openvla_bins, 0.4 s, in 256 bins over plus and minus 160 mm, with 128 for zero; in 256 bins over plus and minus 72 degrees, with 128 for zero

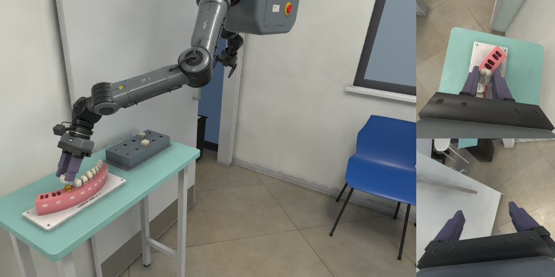R 78 -390 1710, -31 54 78, 91 40 8, 94. L -432 111 892, -31 95 -5, -86 -26 43, 30. Base. Camera 618, 6 -90 -42

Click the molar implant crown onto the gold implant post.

128 128 128 128 128 128 255 128 129 128 128 128 128 1 128 128 128
